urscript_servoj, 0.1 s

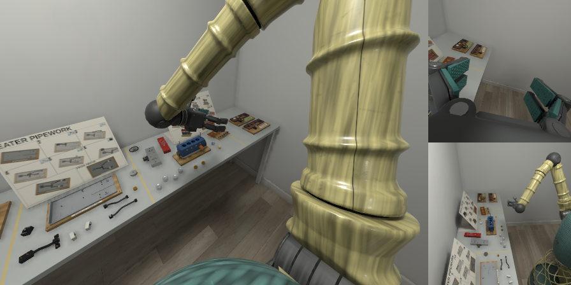R joints 157 19 27 128 -82 -101 -34, 567 -333 342, 8 -92 -38, -99 -11 6, 112. Torso joints 560. Base. Camera 123 -47 623, 68 -43 -60, -53 -85 0
servoj([2.7326, 0.3383, 0.4641, 2.2360, -1.4272, -1.7588, -0.6011])
rq_move(0)
set_torso([0.560])
set_base([0.000, 0.000, 0.0000])

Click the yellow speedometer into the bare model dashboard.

servoj([2.7319, 0.3395, 0.4629, 2.2355, -1.4282, -1.7581, -0.6018])
set_base([0.054, -0.002, -0.0971])
